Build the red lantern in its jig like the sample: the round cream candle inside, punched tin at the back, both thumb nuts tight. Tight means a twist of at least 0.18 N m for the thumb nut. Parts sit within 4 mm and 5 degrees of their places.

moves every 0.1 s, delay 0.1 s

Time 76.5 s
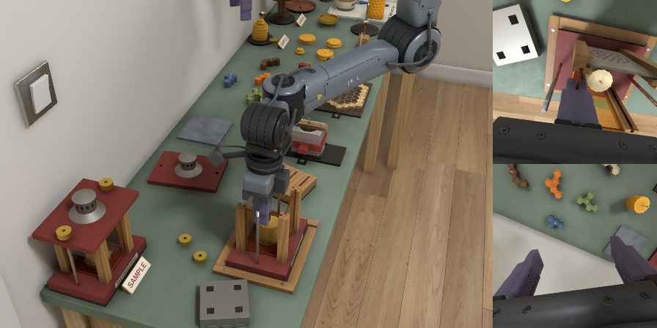C537 R494651626500600500529500404094e582606633 L505686455499600500533501594002e576617506

L500500500500500500510
L500501500500500500508
hold
L501502500
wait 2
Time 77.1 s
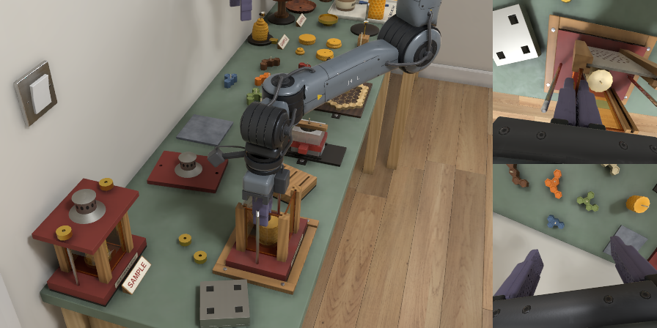C537 R494651626500600500529500404094e582606632 L505686455499600500533501594010e576617506

hold
L500499500
hold
hold
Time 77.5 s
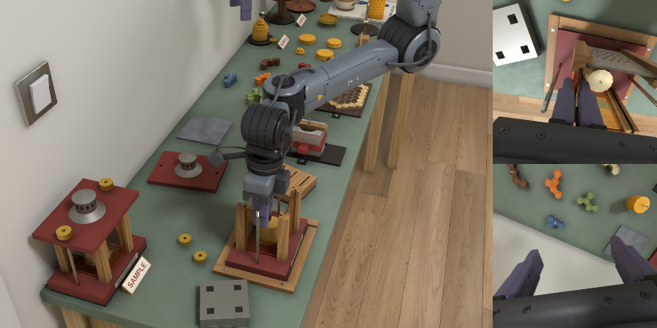C537 R494651626500600500529500404094e582606632 L505686455499600500533501594010e576617506

L500498500
L500490500
L500481500
L500474500
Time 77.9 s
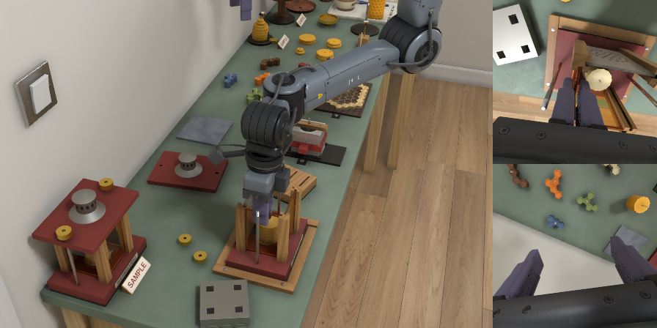C537 R494651626500600500529500404094e582606632 L505683455499600499533501594010e578617504

L500469500500501499500
L500468503500503500500
L500471509501507500508
L501480520501515499500
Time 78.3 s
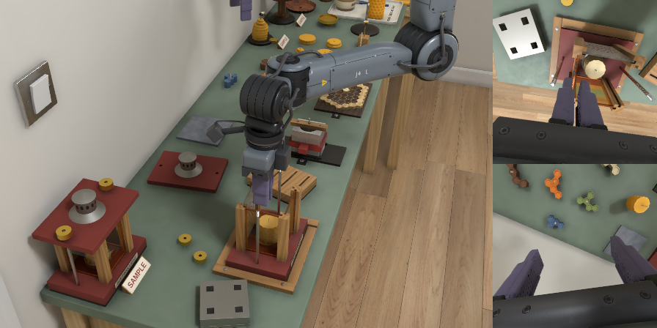C537 R494651626500600500529500404094e582606632 L505670456499600499537501593010e584617496

L501489530500524500500
L502501543500533500500
L502509552500539500500
L502512555500543500500
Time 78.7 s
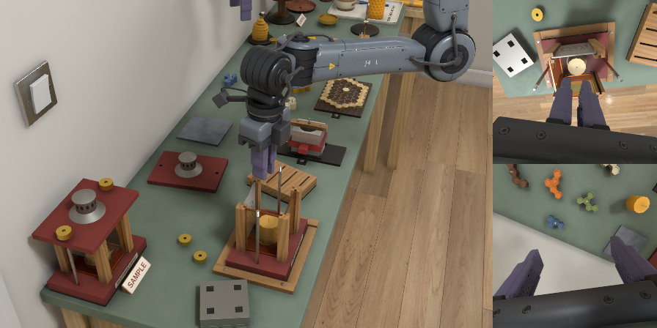C537 R494651626500600500529500404094e582606632 L506666469499600499566501575018e589616496

L503513556500544500500
L502513556501544500500
L502512557501544500500
L502512557500544500500
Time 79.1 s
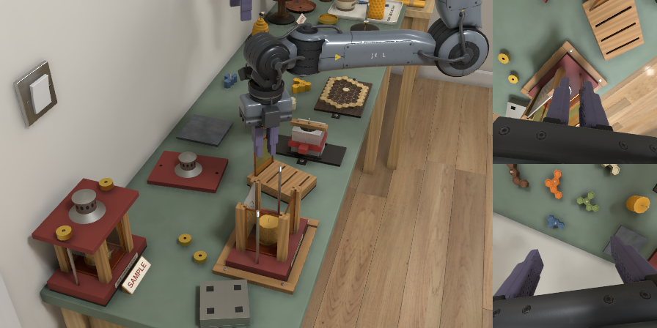C537 R494651626500600500529500404094e582606633 L507672497499600500600501510018e597615499

L502513554500542500500
L501513547501536500500
L501514538501529500500
L501516524500519500500
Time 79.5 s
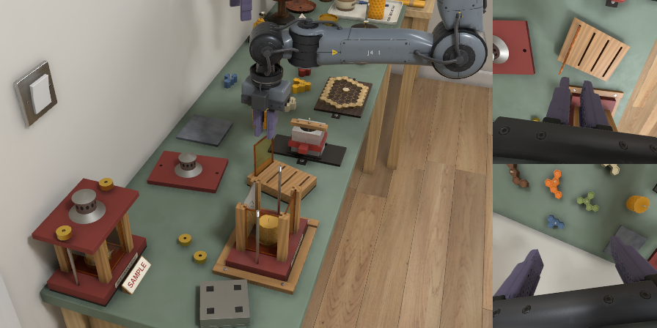C537 R494651626500600500529500404094e582606633 L508678519500600500588500452018e595615497

L500515511500510500500
L500508504
L500502501
hold
